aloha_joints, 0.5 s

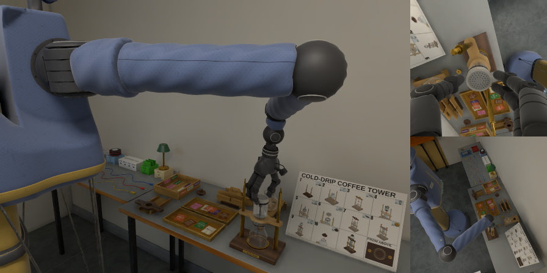R joints 95 63 -113 107 -67 0 -36, 679 -435 242, 2 11 -99, -98 19 1, 59, tips 0 -42 177, 15 40 178, -15 40 178. Torso joints 903. Base. Camera -183 -968 735, 68 69 -25, 71 -70 2
[1.659, 1.106, -1.973, 1.876, -1.164, 0.007, -0.627, 0.39, 0.000, -0.042, 0.177, 0.015, 0.040, 0.178, -0.015, 0.040, 0.178, 0.903, 0.000, 0.000, 0.000]

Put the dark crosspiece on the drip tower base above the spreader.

[1.704, 1.112, -1.980, 1.900, -1.186, 0.023, -0.612, 0.47, 0.000, -0.051, 0.177, 0.015, 0.050, 0.178, -0.015, 0.049, 0.178, 0.900, 0.000, 0.000, 0.000]
